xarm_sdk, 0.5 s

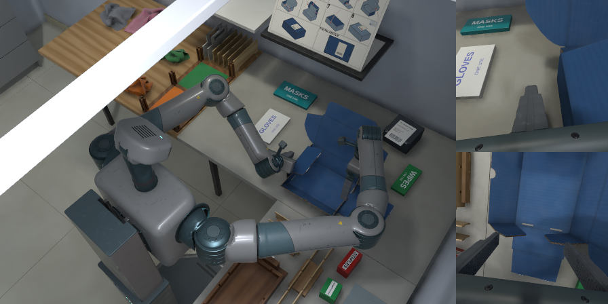R 647 -365 117, -15 -1 -99, 99 8 -15, 123. L 660 -68 35, 75 14 -65, 19 -98 1, 0. Base. Camera -239 -719 1598, 38 45 -81, 67 -73 -8
right.set_servo_cartesian([646.5, -364.8, 117.4, -171.4, -0.2, 94.6])
right.set_gripper_position(817)
left.set_servo_cartesian([659.7, -67.7, 35.2, 179.1, -49.8, 11.9])
left.set_gripper_position(0)
base.move(0.0, 0.0, 0.0)

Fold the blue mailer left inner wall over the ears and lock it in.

right.set_servo_cartesian([655.8, -363.9, 103.4, -164.5, -0.4, 94.5])
right.set_gripper_position(850)
left.set_servo_cartesian([659.8, -66.2, 33.6, 180.2, -50.2, 11.2])
base.move(0.0, 0.1, 0.0)
